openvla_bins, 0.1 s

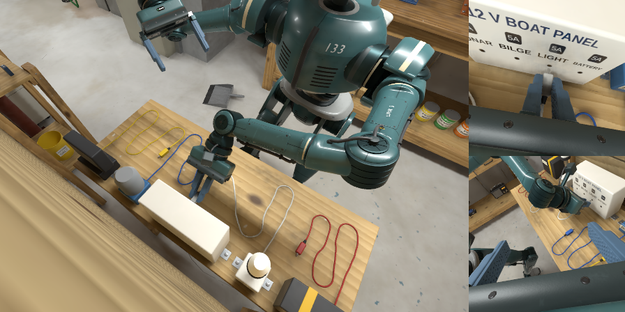R -124 -246 584, 49 87 11, -83 50 -25, 110. L -98 103 629, -41 87 27, -83 -48 27, 14. Camera 658, 2 -52 -85

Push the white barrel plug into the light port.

128 128 128 128 128 128 255 127 129 127 128 128 128 1
